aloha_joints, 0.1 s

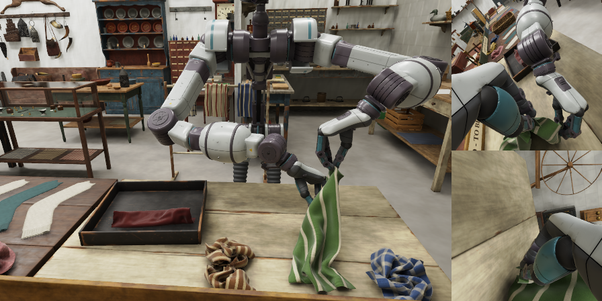R joints 66 22 -78 98 58 -39 -58, 619 210 861, 57 26 -78, -42 91 0, 0, tips 17 49 154, 26 62 154, 6 64 154. L joints 84 58 -72 100 109 -67 -57, 647 224 1041, 3 -2 -100, 0 100 -2, 0, tips 20 -46 154, 31 -61 154, 6 -61 155. Torso joints 533. Base. Camera 1499 11 1402, -93 -11 -36, -11 99 -2
[1.463, 1.016, -1.262, 1.744, 1.905, -1.164, -0.988, 0.00, 0.020, -0.046, 0.154, 0.031, -0.061, 0.154, 0.006, -0.061, 0.155, 1.147, 0.383, -1.364, 1.710, 1.009, -0.685, -1.008, 0.00, 0.017, 0.049, 0.154, 0.026, 0.062, 0.154, 0.006, 0.064, 0.154, 0.533, 0.000, 0.000, 0.000]

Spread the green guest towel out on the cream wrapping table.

[1.447, 1.032, -1.259, 1.751, 1.895, -1.140, -1.015, 0.00, 0.024, -0.073, 0.143, 0.029, -0.045, 0.147, 0.007, -0.052, 0.150, 1.160, 0.428, -1.361, 1.745, 1.038, -0.702, -1.004, 0.00, 0.024, 0.076, 0.143, 0.028, 0.045, 0.148, 0.007, 0.057, 0.151, 0.534, 0.000, 0.000, 0.000]
